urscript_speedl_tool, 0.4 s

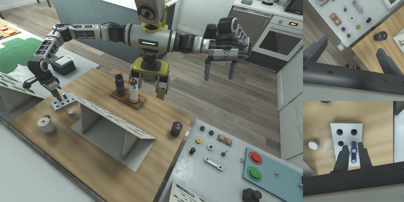R -496 642 562, 0 100 0, -83 0 56, 22. L 336 400 509, 7 88 -47, -99 0 -16, 110. Base. Camera 704, 5 75 66, 100 -7 0

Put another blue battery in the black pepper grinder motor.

speedl(in_tool([0.001, 0.000, 0.041, 0.00, 0.00, 0.00]), a=5) # right
rq_move(205) # right
speedl(in_tool([0.000, 0.000, 0.000, 0.00, 0.00, 0.00]), a=5) # left
rq_move(0) # left
set_base([0.000, 0.000, 0.000])
